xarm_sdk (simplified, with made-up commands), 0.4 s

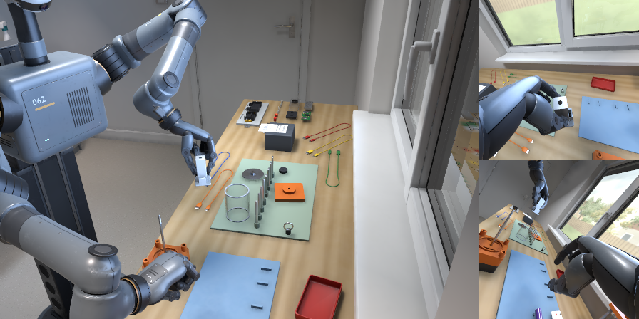R 694 -183 177, 4 49 -87, 8 86 50, 18, tips 17 23 123, 26 70 125, 6 44 75, -13 40 67. L 529 95 258, 31 -30 -90, -58 -81 7, 8, tips 17 -30 123, 25 -64 124, 6 -44 64, -14 -42 57. Base. Camera 1133 -595 797, -50 71 -49, 83 56 -3
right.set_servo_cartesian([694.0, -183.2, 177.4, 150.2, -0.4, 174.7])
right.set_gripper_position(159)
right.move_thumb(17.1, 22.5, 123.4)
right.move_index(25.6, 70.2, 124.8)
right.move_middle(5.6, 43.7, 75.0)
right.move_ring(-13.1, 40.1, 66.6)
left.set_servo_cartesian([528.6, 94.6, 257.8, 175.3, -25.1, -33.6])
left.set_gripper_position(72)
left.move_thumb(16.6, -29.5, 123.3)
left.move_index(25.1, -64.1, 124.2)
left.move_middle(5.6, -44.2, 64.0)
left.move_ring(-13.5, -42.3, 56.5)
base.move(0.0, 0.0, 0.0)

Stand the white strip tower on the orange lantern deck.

right.set_servo_cartesian([693.8, -182.8, 177.6, 150.2, -0.4, 174.7])
right.set_gripper_position(158)
right.move_thumb(17.1, 22.7, 123.4)
right.move_index(25.6, 70.4, 124.8)
right.move_middle(5.6, 43.7, 75.6)
right.move_ring(-13.1, 40.1, 67.1)
left.set_servo_cartesian([520.1, -3.7, 266.5, 175.2, -25.3, -46.9])
left.set_gripper_position(0)
left.move_thumb(18.9, -39.6, 121.0)
left.move_index(24.1, -54.4, 121.3)
left.move_middle(5.6, -44.3, 63.9)
left.move_ring(-13.3, -41.5, 56.9)
base.move(0.1, 0.0, 0.0)
